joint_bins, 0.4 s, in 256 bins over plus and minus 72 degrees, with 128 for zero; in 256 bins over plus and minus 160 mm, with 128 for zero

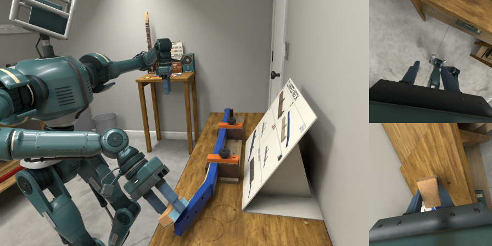R joints 85 51 -97 88 -132 51 -28, 650 -308 949, 70 -8 -71, -70 8 -71, 39. L joints 85 81 -65 122 -79 108 -121, 335 353 1063, -1 0 -100, 27 -96 0, 53. Torso joints 397. Base. Camera 873 -726 1338, -37 86 -35, 93 37 -7

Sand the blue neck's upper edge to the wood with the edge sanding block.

127 115 130 126 123 137 137 0 128 128 128 128 128 128 128 124 128 128 128 128
